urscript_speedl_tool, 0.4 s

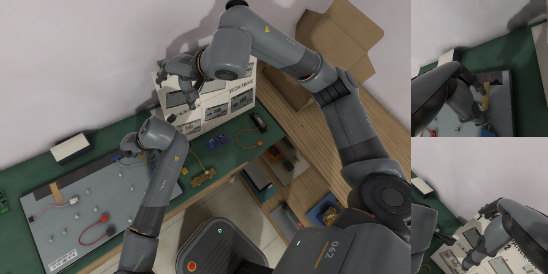R 5 458 353, 0 100 0, -74 0 68, 96, tips 17 -13 122, 29 106 124, 6 107 125, -18 107 121. L -99 695 254, 14 97 -18, 92 -20 -34, 30, tips 10 -1 123, 24 -51 125, 6 -44 66, -13 -42 58. Base. Camera 733, 16 89 43, 98 -18 0

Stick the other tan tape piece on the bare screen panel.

speedl(in_tool([0.000, 0.000, 0.000, 0.00, 0.00, 0.00]), a=5) # right
rq_move(0) # right
set_thumb([0.000, 0.000, 0.000]) # right
set_index([0.000, 0.000, 0.000]) # right
set_middle([0.000, 0.000, 0.000]) # right
set_ring([0.000, 0.000, 0.000]) # right
speedl(in_tool([0.000, 0.000, 0.005, 0.00, 0.00, 0.00]), a=5) # left
rq_move(176) # left
set_thumb([0.000, 0.000, 0.000]) # left
set_index([0.000, 0.000, 0.000]) # left
set_middle([0.000, 0.000, 0.000]) # left
set_ring([0.000, 0.000, 0.000]) # left
set_base([0.000, 0.000, 0.000])
